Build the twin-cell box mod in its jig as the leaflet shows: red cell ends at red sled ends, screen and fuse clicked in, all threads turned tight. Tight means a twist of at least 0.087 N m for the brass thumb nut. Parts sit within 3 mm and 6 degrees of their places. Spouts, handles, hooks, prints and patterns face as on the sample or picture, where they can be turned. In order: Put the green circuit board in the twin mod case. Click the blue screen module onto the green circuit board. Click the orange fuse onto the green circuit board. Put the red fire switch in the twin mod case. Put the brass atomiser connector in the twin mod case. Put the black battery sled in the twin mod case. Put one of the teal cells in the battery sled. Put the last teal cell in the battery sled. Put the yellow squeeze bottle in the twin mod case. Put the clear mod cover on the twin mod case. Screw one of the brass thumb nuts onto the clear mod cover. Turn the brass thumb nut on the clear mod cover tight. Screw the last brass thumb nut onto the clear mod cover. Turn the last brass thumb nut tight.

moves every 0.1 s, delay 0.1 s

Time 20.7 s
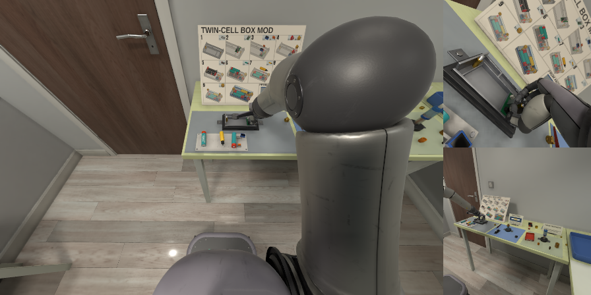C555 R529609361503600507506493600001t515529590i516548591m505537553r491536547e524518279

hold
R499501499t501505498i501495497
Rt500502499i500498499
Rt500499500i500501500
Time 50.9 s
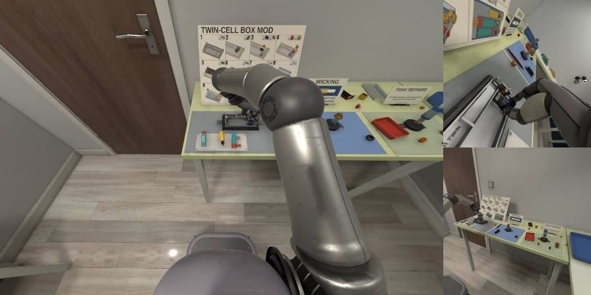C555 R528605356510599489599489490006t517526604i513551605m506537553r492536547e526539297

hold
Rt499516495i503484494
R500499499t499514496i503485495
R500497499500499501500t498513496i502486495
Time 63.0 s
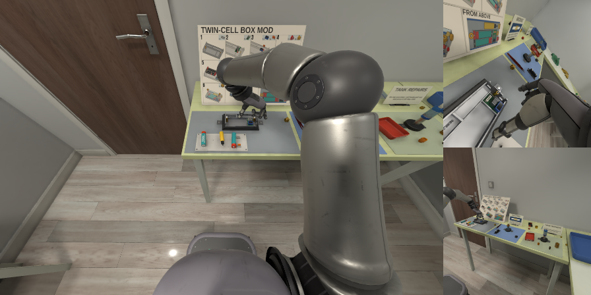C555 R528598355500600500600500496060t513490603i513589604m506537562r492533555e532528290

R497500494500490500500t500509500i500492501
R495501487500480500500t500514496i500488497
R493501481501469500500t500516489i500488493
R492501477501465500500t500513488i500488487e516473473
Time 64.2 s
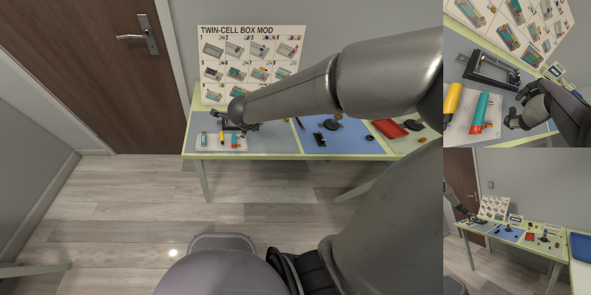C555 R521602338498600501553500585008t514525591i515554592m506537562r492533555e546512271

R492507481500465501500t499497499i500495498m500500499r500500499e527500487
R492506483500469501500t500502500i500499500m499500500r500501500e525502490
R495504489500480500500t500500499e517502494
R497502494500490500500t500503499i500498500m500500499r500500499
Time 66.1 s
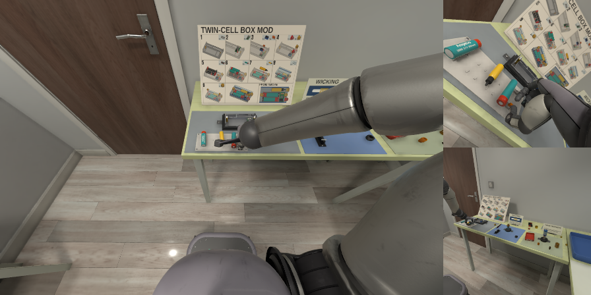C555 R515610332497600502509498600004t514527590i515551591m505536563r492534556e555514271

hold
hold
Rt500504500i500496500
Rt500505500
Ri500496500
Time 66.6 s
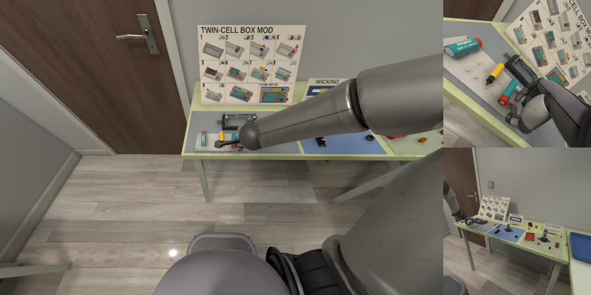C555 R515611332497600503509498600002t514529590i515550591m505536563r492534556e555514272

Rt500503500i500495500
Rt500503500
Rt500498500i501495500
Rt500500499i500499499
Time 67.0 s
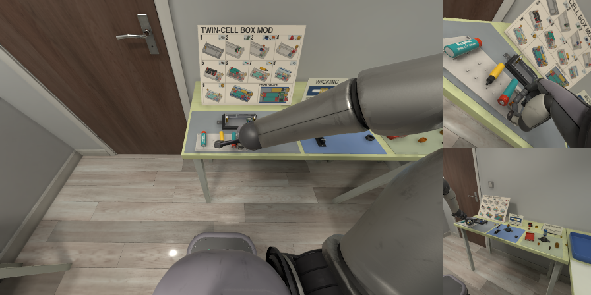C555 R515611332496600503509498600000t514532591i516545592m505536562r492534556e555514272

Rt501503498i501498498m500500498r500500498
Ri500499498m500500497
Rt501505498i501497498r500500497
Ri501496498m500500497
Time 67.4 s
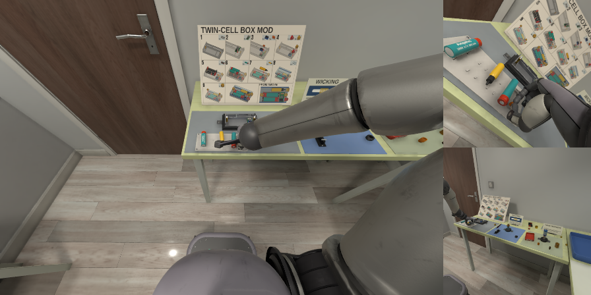C555 R515611332496600503509498600000t515532590i516545591m505536560r492534554e555514272

Rt501505498i501495498m500500497r500500498
Rr500500498
Rm500500497r500500498
Rr500500498
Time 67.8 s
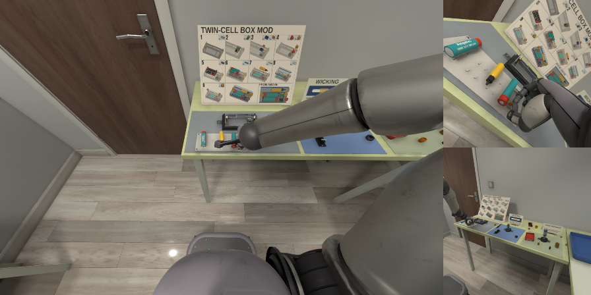C555 R515611332496600503510498600000t515532590i517544592m505536557r492534551e555514272

R499501500
Rm500500498r500500498
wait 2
R499494500m500501499r500501499
R500488502
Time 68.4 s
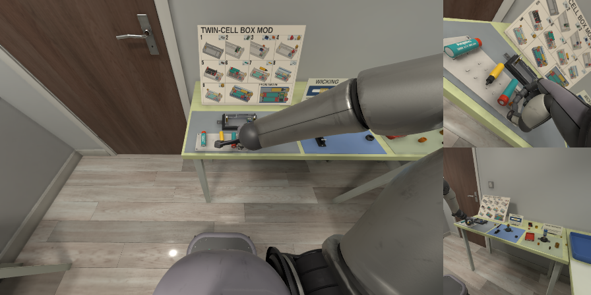C555 R515611332496600503509498600000t515532590i516544592m505537554r492534549e555514272

R502480509
R506476517
R511476532t501506497m500500499r500501499
R516479544
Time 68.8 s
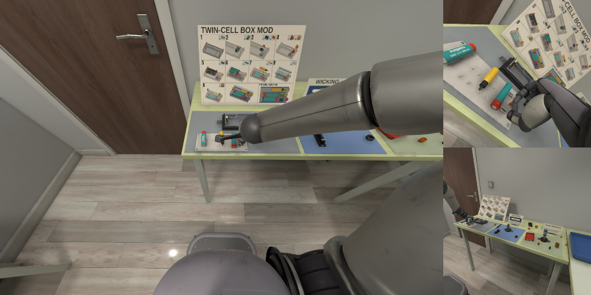C555 R516605334497600503510498600000t515532590i516544592m505537553r492535548e555512269

R520485553501500500500e512515519
R521490556e513520524
R522498554e511523528
R520504549e508524528
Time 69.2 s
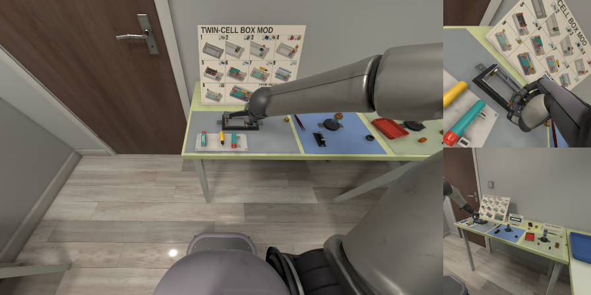C555 R522599351496600503510497600000t515532590i516544592m505537552r492536547e559517273

R515512535501500499500e502519523
R507517519e498513516
R502514506e496506508
hold
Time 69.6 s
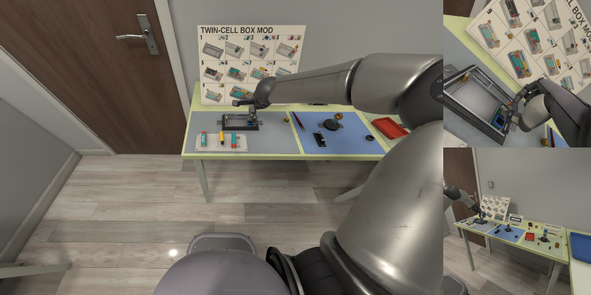C555 R528603364497600503510497599000t515532590i516544592m505537552r492536547e560524281

hold
hold
hold
hold
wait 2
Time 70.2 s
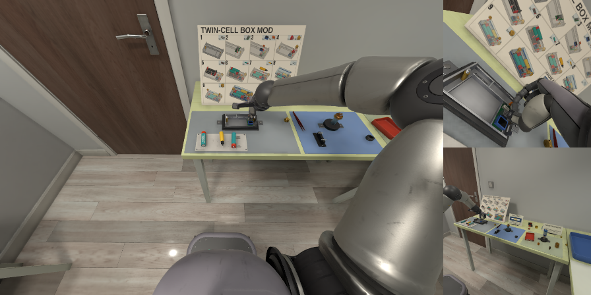C555 R528605365497600504510496599000t515532590i516544592m505537552r492536547e560524282

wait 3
R499500498499500502500
R499501498497501503500
R500502498
R500503499498501501500
R499503499
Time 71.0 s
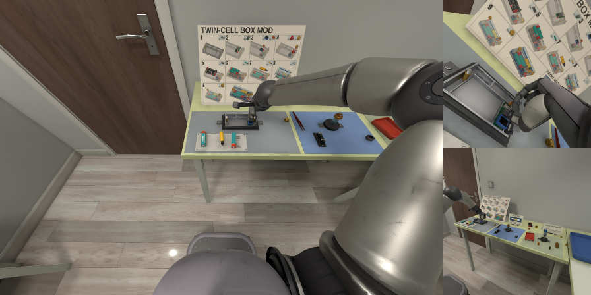C555 R528605364494600502510499599000t515532590i516544592m505537552r492536547e561525283

R499503499
hold
hold
hold
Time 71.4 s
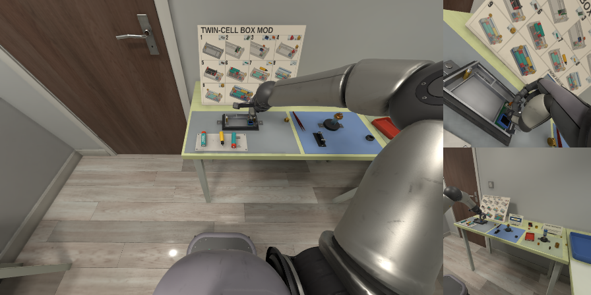C555 R528606364494600501511500599000t515532590i516544592m505537552r492536547e561525283

Rt502508496i501493495m500500501
R499500500t503515491i503486490m500500502r500500501
Rt504522484i504480483
Rt504523483i504479482m500501500
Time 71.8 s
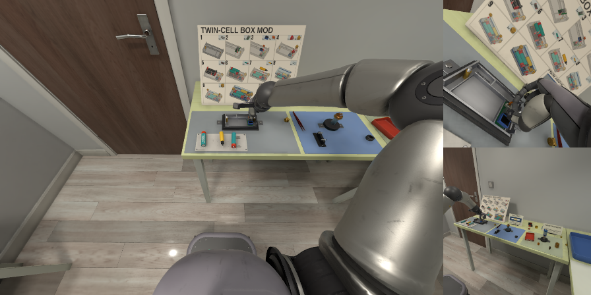C555 R528606364494600501511500599000t515532590i517544592m505537553r492536547e561525283

R499501499i505479481m500500499r500500499
Rt505524482
R500502499
hold
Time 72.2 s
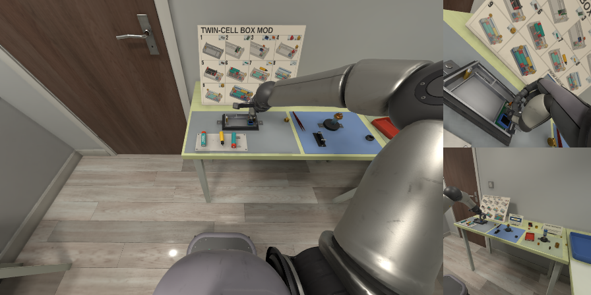C555 R528606364494600501511500599000t514532590i516544592m505538553r492536547e561525283

R500503500
R499504500
R499505500
hold
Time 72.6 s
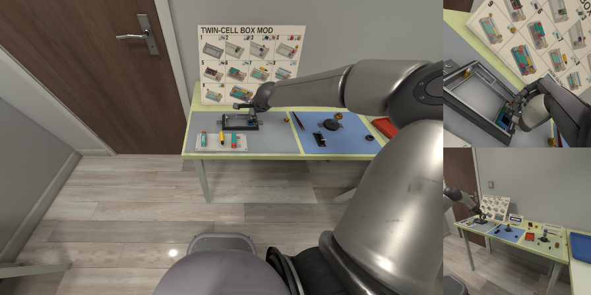C555 R528607364494600501511499599000t514532591i516545592m505537553r492536547e561526284

R499506500
hold
R499506500
hold
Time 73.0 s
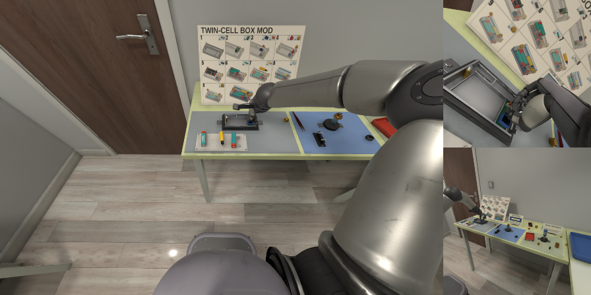C555 R528608364494600501511499599000t514532591i516545592m505537553r492536547e560526284

R499503499
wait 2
R499505500
R499507500
R499508500
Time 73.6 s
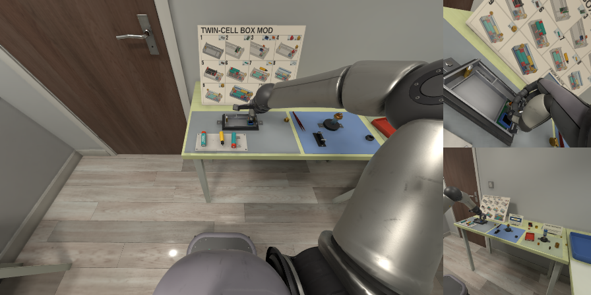C555 R528608364494600501511499599000t514533591i516545592m505537553r492536547e560526284

R499509500
R499506500
R499504500
R499501500
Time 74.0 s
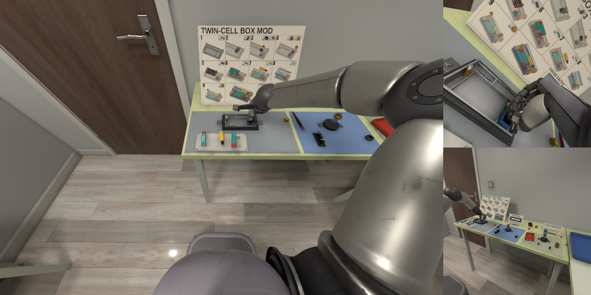C555 R528608365494600502511499599000t514532590i516545592m505537553r492536547e560526285

R499499500
hold
hold
R499499499
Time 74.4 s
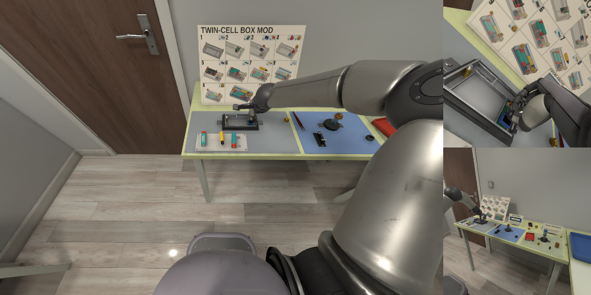C555 R528608364495600501511500599000t514533591i516545592m505537553r492536547e560526284

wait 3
Rt505522483i505480482
R499499500t504518487i504483486
R499498500t504515490i503486489
R499497500t504513492i503488491
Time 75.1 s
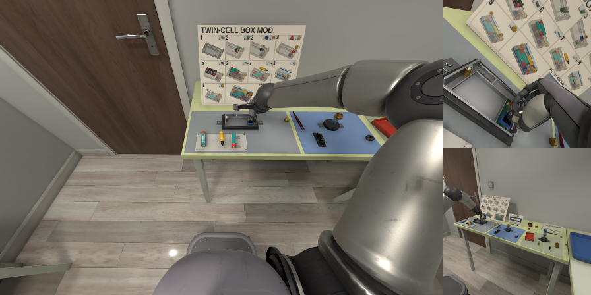C555 R528608364494600501511500599000t514533591i516545592m505537553r492536547e560526284

R499496499t503511493i502489492
R499496499t503510494i502490493
Rt503509495i502491494
Ri501492494
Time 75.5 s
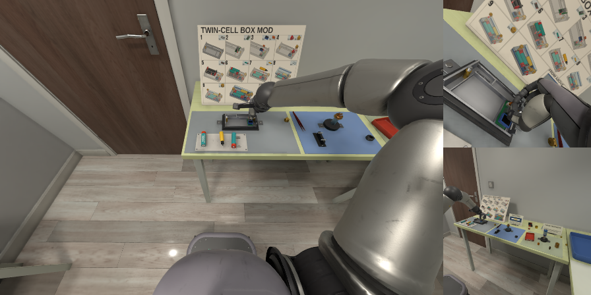C555 R528607364494600501511500599000t515532591i516544592m505537553r492536547e560525283

Rt502508496i501492495
Rt502508496i501493495
Ri499493495
Rt500506497i498496498
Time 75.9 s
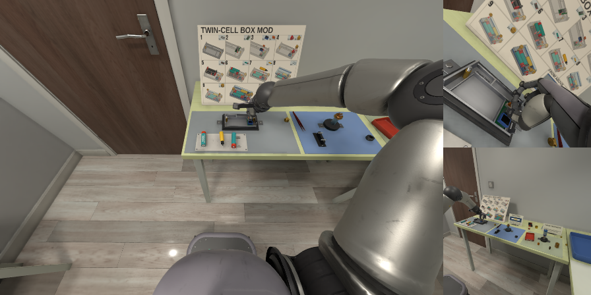C555 R528607364494600501511500599000t516535590i520541590m505537553r492536547e560525283

hold
hold
R499500500
R499501500i499495497
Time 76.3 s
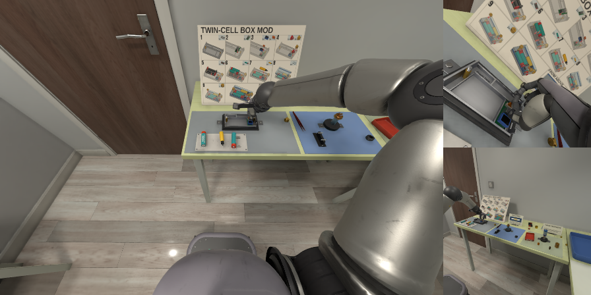C555 R528607364494600501511500599000t514535590i518542591m505537553r492536547e560525283

hold
Rt501502499i498499499m500501499r500501500
Rt501501499i498499500m500500501r500500501
R499498499t500501499m500500503r500499502
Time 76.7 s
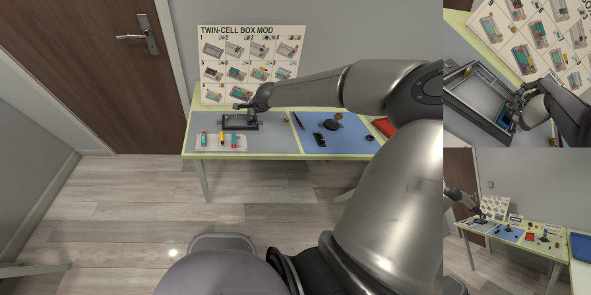C555 R528607364494600501511500599000t514534590i518542591m505538553r492536547e560525283

R500490499500500499500i500499499r500499503
R501481499500500498500m500499503
R502474499500500496500
R503474499499500495500r500499501
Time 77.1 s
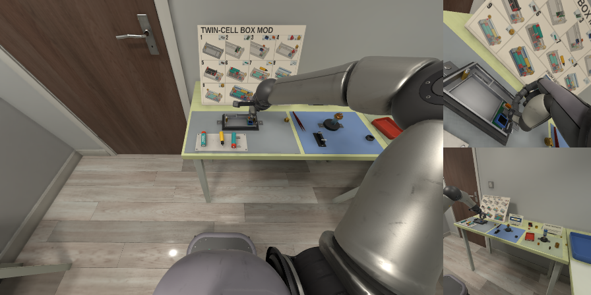C555 R528604364496600501511500599000t514534590i517543591m505537556r492535550e561525282

R502482499
R501491499
R500497499500500499500
hold
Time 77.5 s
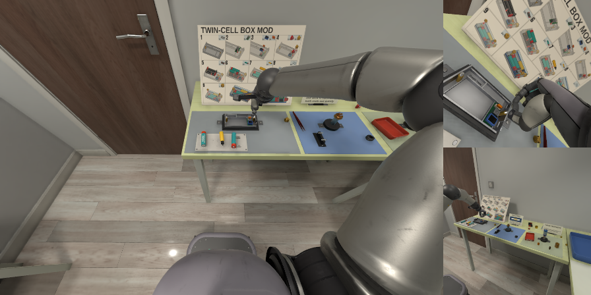C555 R530598364500600500511500599000t514534590i517543591m505537557r492534550e561523280

hold
hold
hold
R507498496t501500500i500499500m500500501r500500501
R517497491t500495501i499506501m500500503r500500502
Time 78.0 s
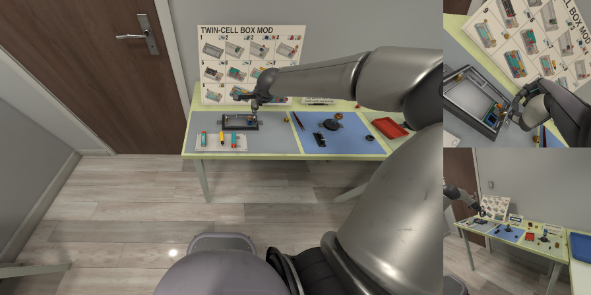C555 R530598364500600500511500599000t514534590i517543591m505537557r492534550e561523280

R532495483t500489501i499512501m500500505r500499504e527498480
R544493477t500488500i498514500m500500505r500499504e536499472
R552492473t500491500e542501465
R556491471t500496500i498504500e543504461
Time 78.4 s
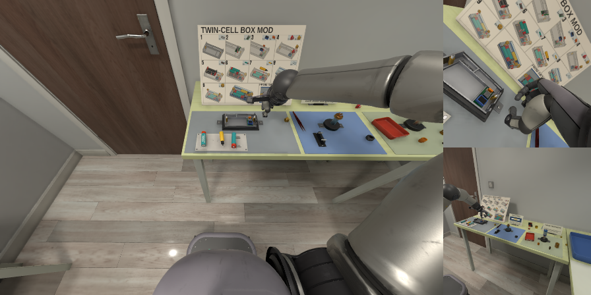C555 R541596358500600500511500599009t514523591i515555592m505536562r492533555e568522275

R556491471t500499500i499501500e543508458
R555491471e541513458
R549492474e535515462
R542493478e529516467
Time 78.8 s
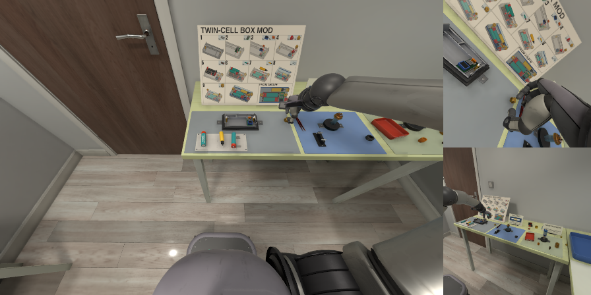C555 R560593349500600501511499599013t514521590i514557592m505536563r492533555e583524261

R535495481e537534471
R534495482e549564475
R536495482e551585478
R539494481e540588481
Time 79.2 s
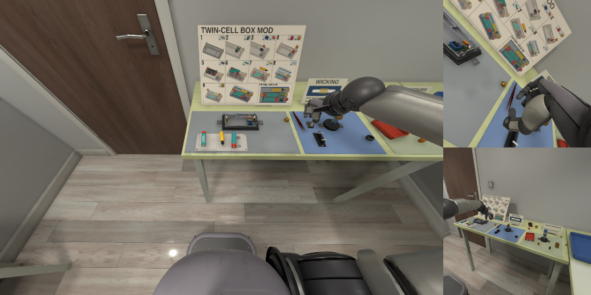C555 R573591342500600500510500599013t514521590i514557592m505536563r492533555e596535250

R542493479e526582482
R545493476
R543494478
R535495482
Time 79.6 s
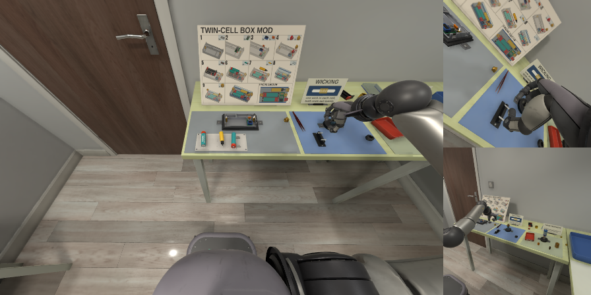C555 R588589335500600501511499599013t514521590i514557592m505536563r492533555e607565243

R521496489
hold
hold
hold
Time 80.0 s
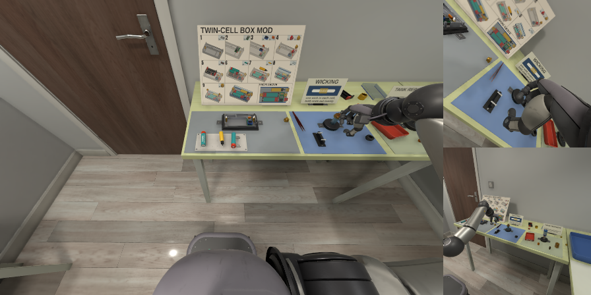C555 R596588331500600501511499599013t514521590i514557592m505536563r492533555e608575241

R499500500
hold
B501499500
B505494500
B512485500
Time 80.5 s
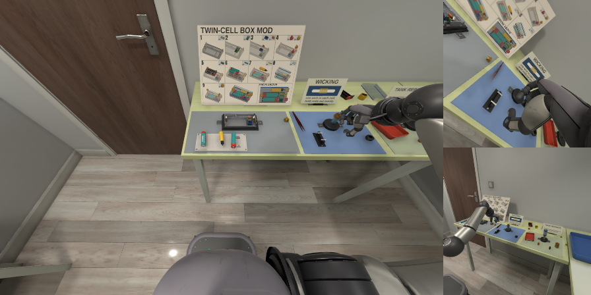C555 R596588331500600500511500599013t514521590i514557592m505536563r492533555e608575241

B519475500
B526467500
B532460500
B537454500
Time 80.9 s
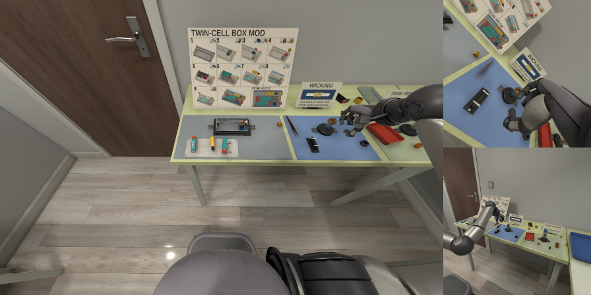C555 R596588331500600501511499599013t514521590i514557592m505536563r492533555e606576240

B541449500
B543446500
B544445500
B544445501
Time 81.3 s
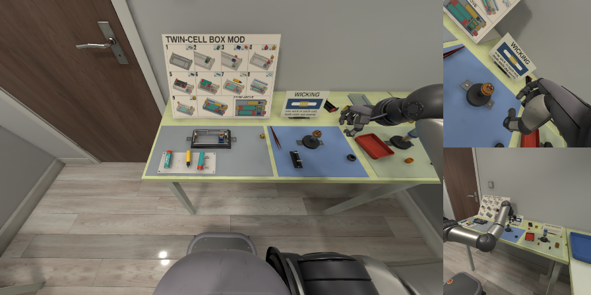C555 R596589331500600500511500599013t514521590i514557592m505536563r492533555e605576239

B543446501
B540449500
B537454500
B532461500
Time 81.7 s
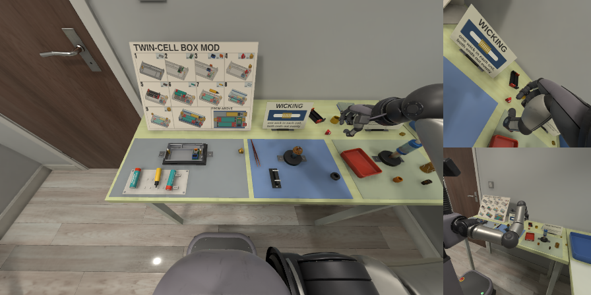C555 R596589331500600500511500599013t514521590i514557592m505536563r492533555e605575239

B526468500
R498498499 B519476500
B512484500
hold
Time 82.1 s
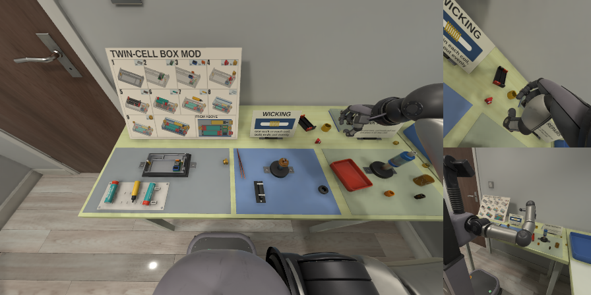C555 R595589331500600500511500599013t514521590i514557592m505536563r492533555e607575240

hold
hold
hold
hold
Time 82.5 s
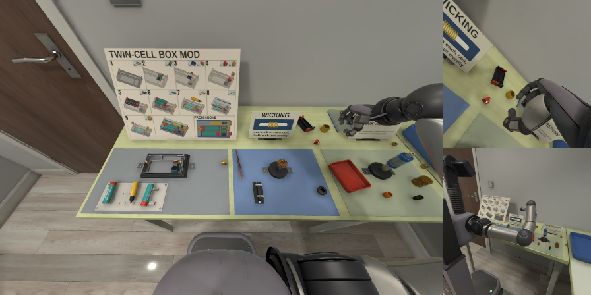C555 R596588331500600500511500599013t514521590i514557592m505536563r492533555e608575241

R498506503500490500500
R495511505501480500500e500502499
R494517507502470500500e501498498
R494520508502466500500e501493500
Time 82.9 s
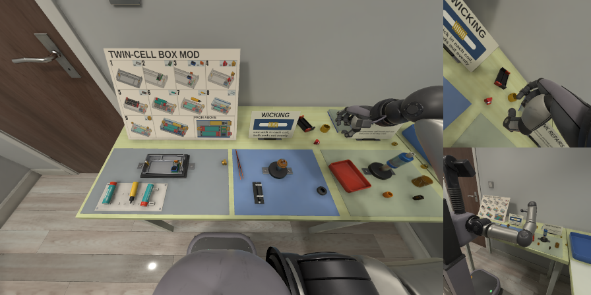C555 R595591332500600501497499600013t514521590i514557592m505536563r492533555e608576241

R493522509502463500500e500488503
R493522509502462501500
R493522509502462501500
R494522509502462501500
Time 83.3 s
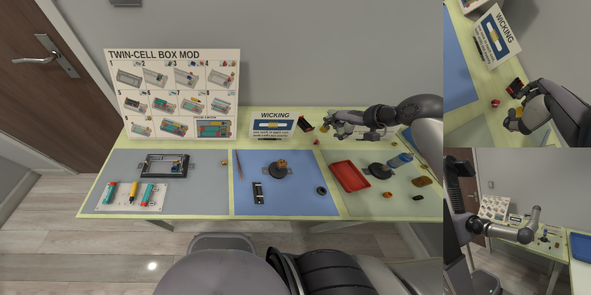C555 R593599335499600502455498589013t514521590i514557592m505536563r492533555e608572242

R494520509502465501500e495477525
R494517508502470501500e493478524
R495511505502480501500e495488518
hold
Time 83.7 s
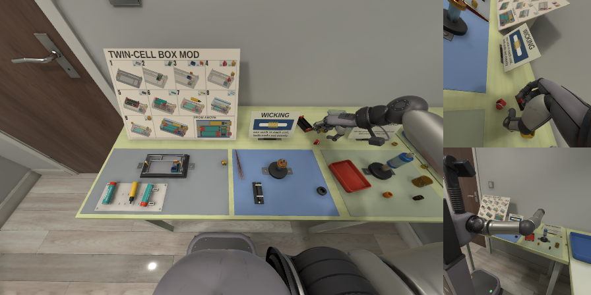C555 R591606338496600503424495565013t514521590i514557592m505536563r492533555e606564249

hold
hold
hold
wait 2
R498504497
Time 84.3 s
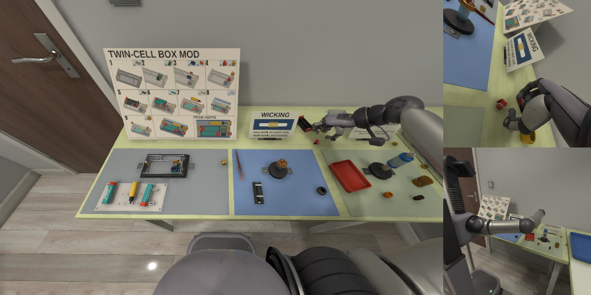C555 R591606338496600504421494561013t514521590i514557592m505536563r492533555e606562251

R496508494500499500500
R496512494
R496512495
R497512497499500500500
